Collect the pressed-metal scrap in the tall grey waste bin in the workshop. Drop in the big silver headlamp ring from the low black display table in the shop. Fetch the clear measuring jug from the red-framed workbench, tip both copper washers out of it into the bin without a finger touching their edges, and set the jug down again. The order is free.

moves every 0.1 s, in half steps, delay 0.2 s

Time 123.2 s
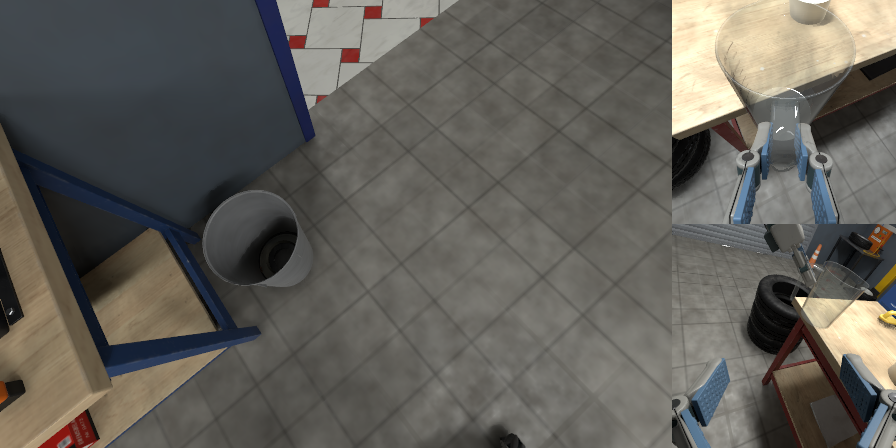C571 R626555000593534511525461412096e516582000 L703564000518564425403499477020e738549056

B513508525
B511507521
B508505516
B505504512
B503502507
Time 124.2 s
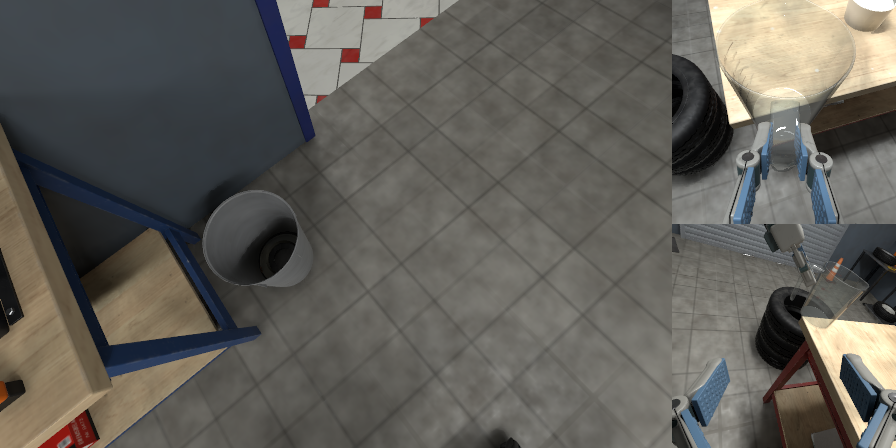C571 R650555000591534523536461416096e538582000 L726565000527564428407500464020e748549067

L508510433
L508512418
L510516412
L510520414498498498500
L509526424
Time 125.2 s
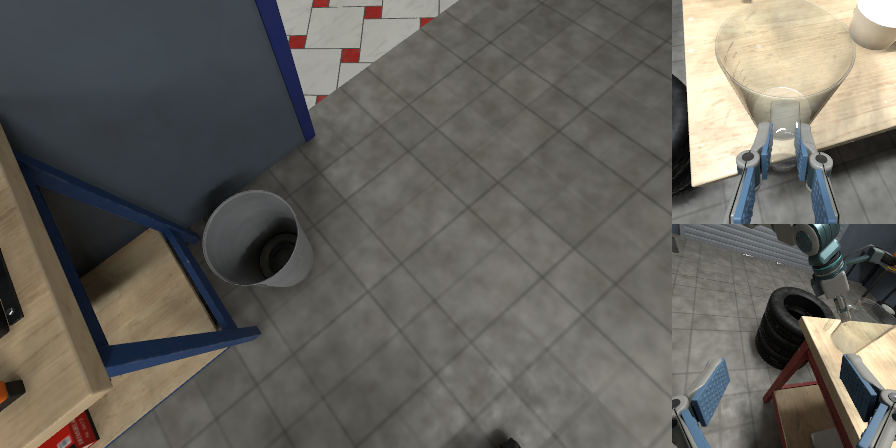C571 R650555000591534523536461416096e538582000 L732577000528564429407500463020e738555042

L502532498500500500500
L500516500
L498508502500500500537
hold
hold
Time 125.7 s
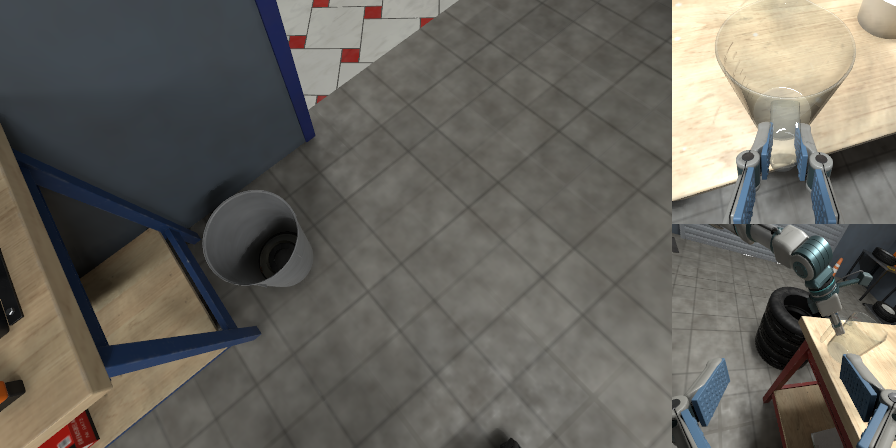C571 R650555000591534523536461416096e538582000 L733588000528564428407500463020e736560041

hold
hold
hold
hold
hold
hold
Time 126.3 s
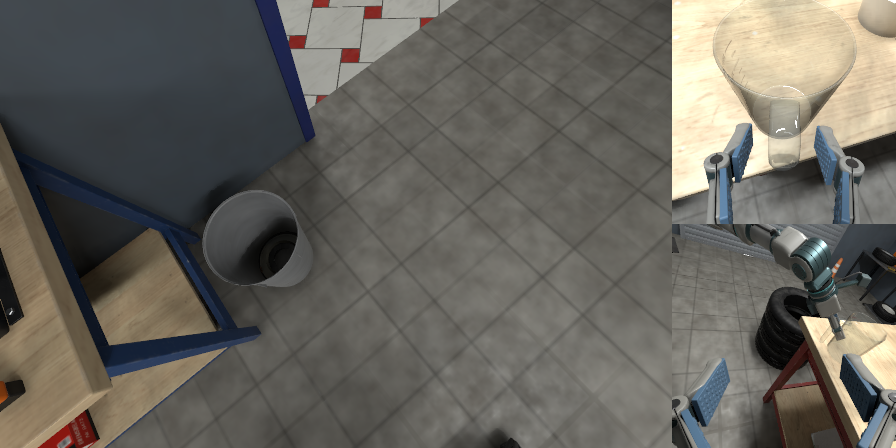C571 R650555000591534523536461416096e538582000 L733589000528564429407500463057e736560041

hold
L500498504
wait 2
L500496502
hold
L498494502500500500503
L497488510
L494480519500500500509
L490468535
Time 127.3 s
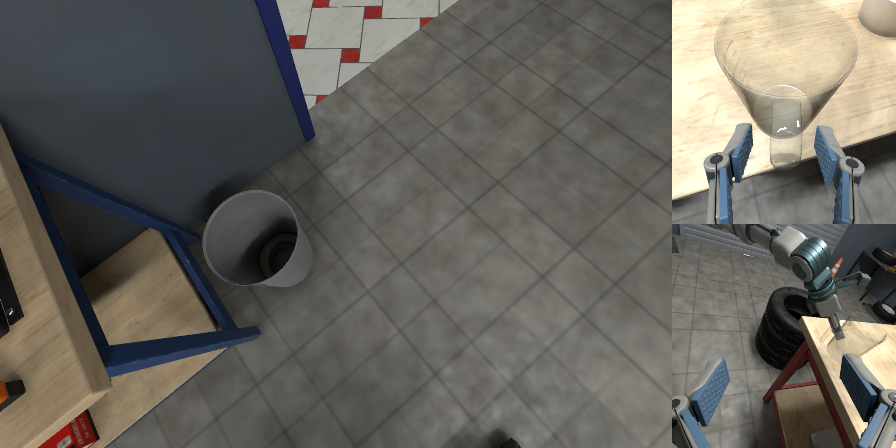C571 R650555000591534523536461416096e538582000 L733588000528564429407500463060e736560042

L484454548500500500513
L479442557
L477436561500500500518
L481436559
L482442551502500500510
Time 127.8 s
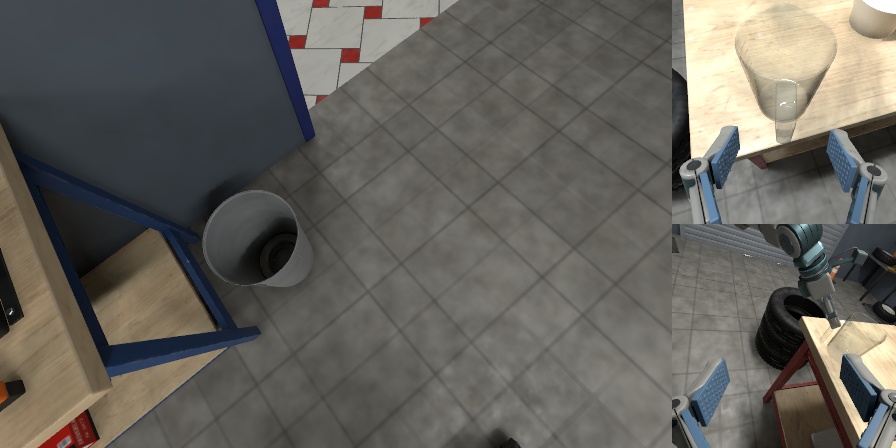C571 R650555000591534523536461416096e538582000 L728576000528564428407500463086e742555050

L486458536
L491472523
L495486513
hold
hold
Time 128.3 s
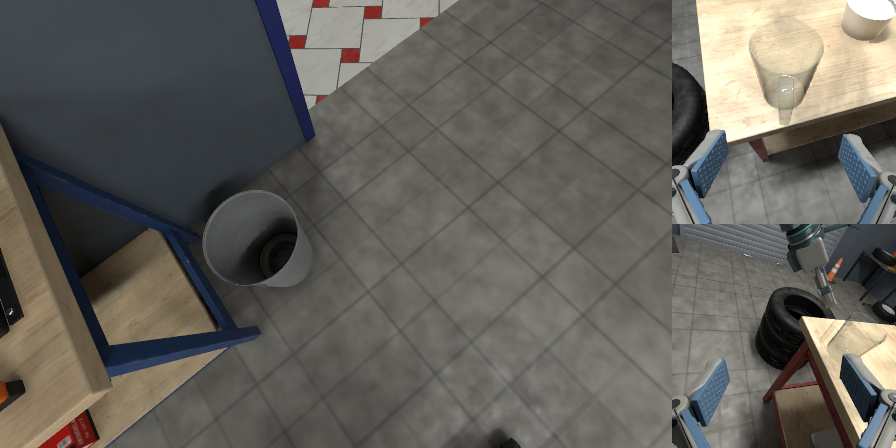C571 R650555000591534523536461416096e538582000 L725567000528564429407500463096e744551054

hold
hold
hold
hold
hold
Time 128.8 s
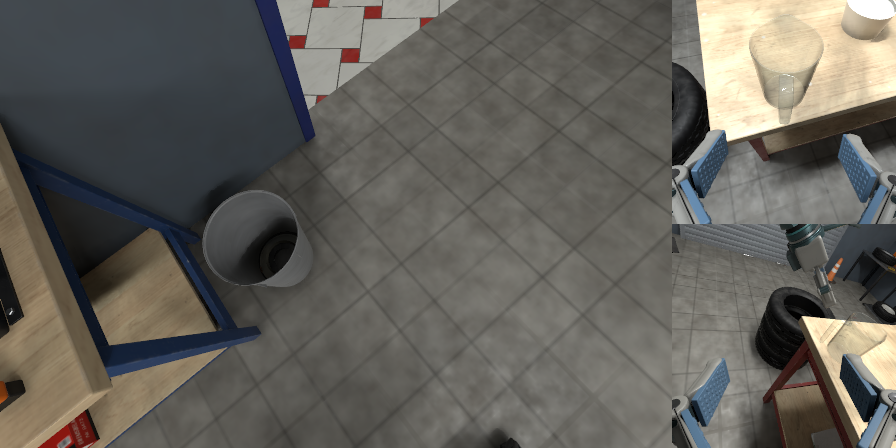C571 R650555000591534523536461416096e538582000 L725567000528564429407500463096e744551054

hold
hold
hold
hold
hold
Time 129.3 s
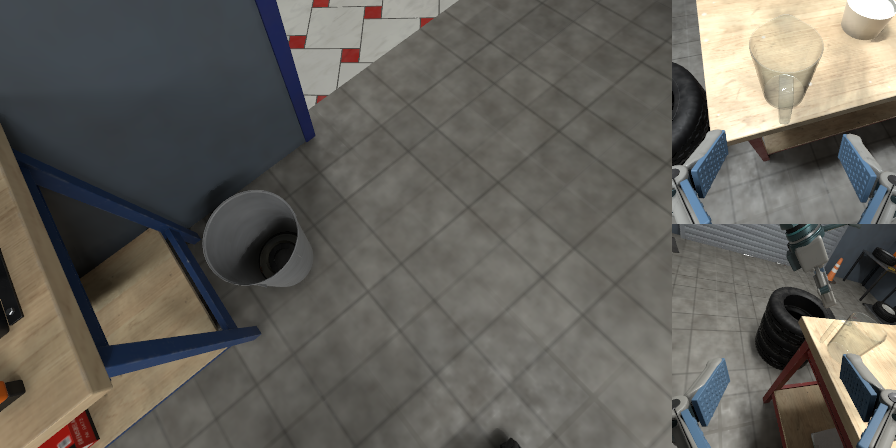C571 R650555000591534523536461416096e538582000 L725567000528564429407500463096e744551054

done
